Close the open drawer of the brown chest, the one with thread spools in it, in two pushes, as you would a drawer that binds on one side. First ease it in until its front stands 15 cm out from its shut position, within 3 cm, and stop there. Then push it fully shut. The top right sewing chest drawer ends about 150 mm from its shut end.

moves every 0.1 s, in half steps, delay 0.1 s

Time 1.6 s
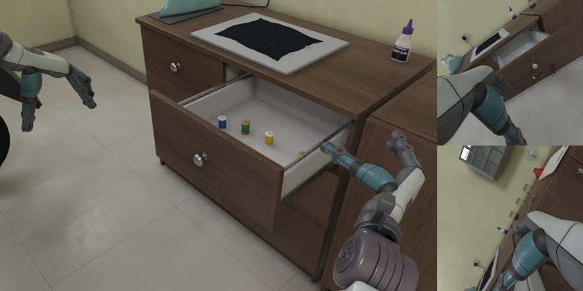C537 R564603390474492596596508527119t521486652i530630654m506630655e499628233 L410610429500600500427499431119t521513652i530370654m506370654e298602364

hold
L506504501501500498500
L515510502505500496500
L531524503510500492500
L551540501515500488500
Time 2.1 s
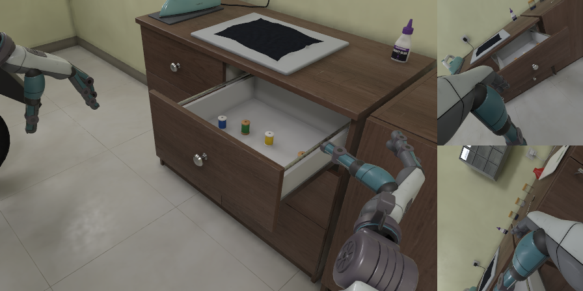C537 R564603390474492596596508527119t521486652i530630654m506630655e499628233 L412612430502600502427502431119t521514652i530370654m506370654e299603363

L567552499519500484500
L579560497522500480500
L584566493523500479500
L585568492524500477500
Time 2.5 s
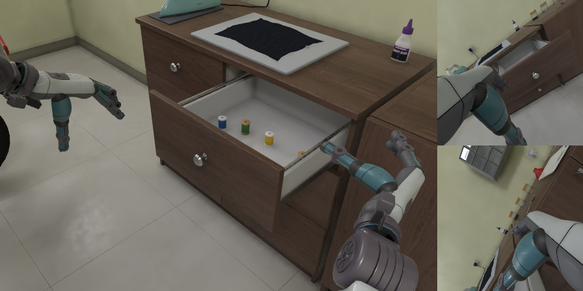C537 R564603390474492596596508527119t521486652i530630654m506630655e499628233 L427623430513598515429520433119t521514652i530370654m506370654e306612353

L585566492524500477500
L587566493521500478500
L588568495521500478500
L586568497521500478500
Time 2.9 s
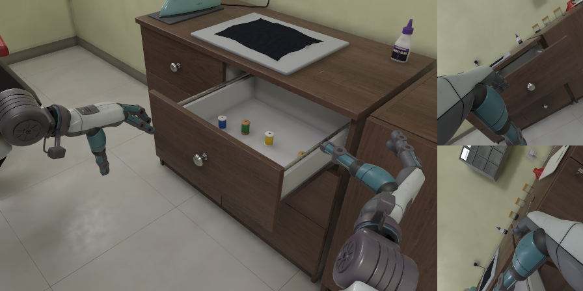C537 R564603390474492596596508527119t521486652i530630654m506630655e498628233 L446637429528592529434540437119t521514652i530370654m506370654e320624336

L584566500521498478500
L582562504518498478500e567528459
L573556508516498482500e559522480
L562546515514500485500e556520485
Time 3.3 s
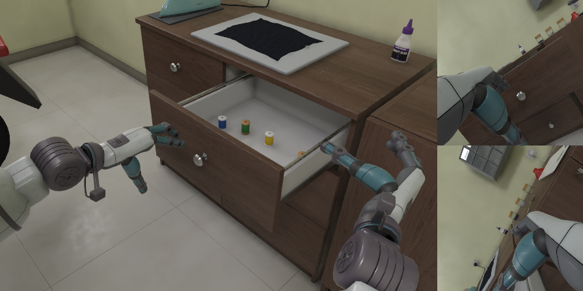C537 R564603390474492596596508527119t521486652i530630654m506630655e498628233 L464650430540582541442558443119t521514652i530370654m506370654e335631324

L546534517510500487500
L531522514505500491500
L515512509503500495500
hold
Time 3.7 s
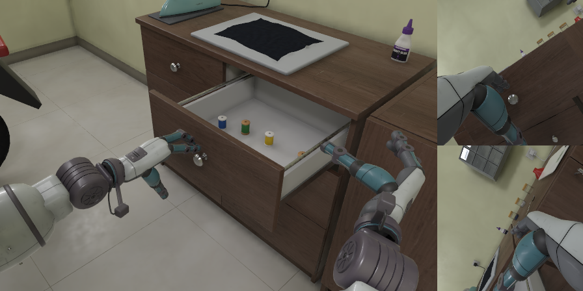C537 R564603390474492596596508527119t521486652i530630654m506630655e498629233 L473656433546576546446565446119t521514652i530370654m506370654e345634322

hold
L502500501
L507500507
L515500514
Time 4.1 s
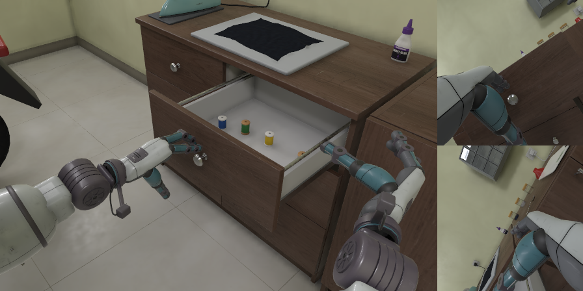C537 R564603390474492596596508527119t521486652i530630654m506630655e499628233 L473656434547575547447566447119t521514652i530370654m506370654e346635322

L522500521
L525502525501500498500
L529500530
L533502534
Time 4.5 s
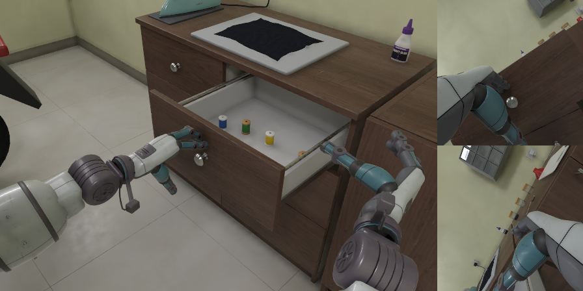C537 R564603390474492596596508527119t521486652i530630654m506630655e499628233 L478656438548574547447567447119t521514652i530372654m506370654e350636326

L541502540500500500500i500497499
L544504543
L545504545502498501500i500496499m500499500
L544502546i500496499
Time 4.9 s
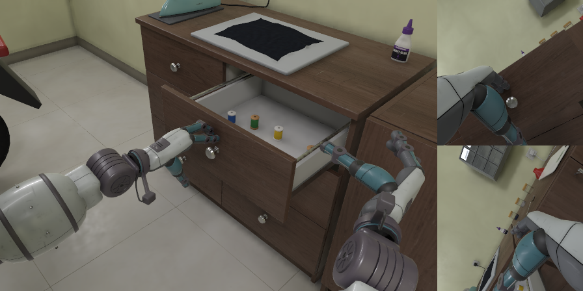C537 R564603390474492596596508527119t521486652i530630654m506630655e498629233 L486656446548573548448568448119t521514652i530372654m506370655e357638333

L545502545500500500500i500496498
L546502547i500495498
L546502547500500500500
L545502545501500498500i500497499
